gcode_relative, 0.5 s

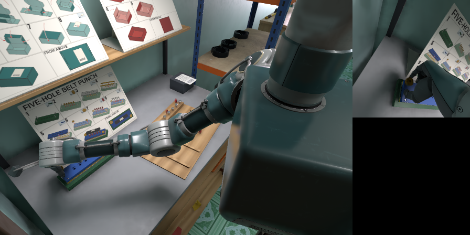R 671 -47 69, 2 -1 -100, 80 -60 2, 20, tips 15 22 124, 16 72 126, 7 43 74, -10 40 66, -21 39 59. Base. Camera 141 264 736, 20 -73 -66, -96 -29 3

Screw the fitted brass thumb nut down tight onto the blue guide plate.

G91 G1 X-29.1 Y23.1 Z0.5 A0.4 B1.0 C8.6 S18.5
M100 (index) 0.0 -3.8 -1.7
M100 (base) 0.1 -0.1 -0.1
